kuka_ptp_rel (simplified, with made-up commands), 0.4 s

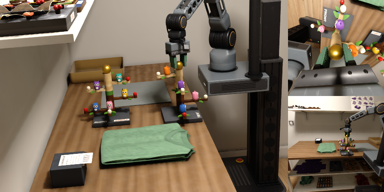R joints -53 20 95 0 65 118, 337 371 1074, 0 1 -100, 91 42 0, 38. Torso joints 524. Base. Camera 525 2159 1594, -1 -94 -34, -100 4 -8

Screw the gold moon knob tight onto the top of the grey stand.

PTP_REL {A1 0.06, A2 0.03, A3 -0.01, A4 0.09, A5 -0.08, A6 43.45}
GRIP(30.4)
